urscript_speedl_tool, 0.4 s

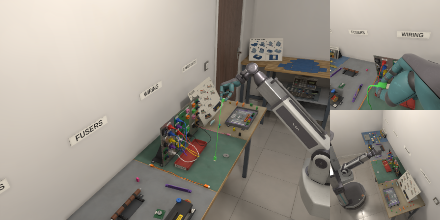R 295 651 1308, -33 74 -58, -87 0 48, 0, tips 17 34 122, 16 61 122, 7 33 72, -8 30 65, -17 31 58. Base. Camera 1964, -3 47 88, 100 6 0

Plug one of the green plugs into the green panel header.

speedl(in_tool([0.000, 0.000, 0.000, 0.00, 0.00, 0.00]), a=5)
rq_move(255)
set_thumb([0.000, 0.000, 0.000])
set_index([0.000, 0.000, 0.000])
set_middle([0.000, 0.000, 0.000])
set_ring([0.000, 0.000, 0.000])
set_little([0.000, 0.000, 0.000])
set_base([-0.001, 0.093, -0.004])
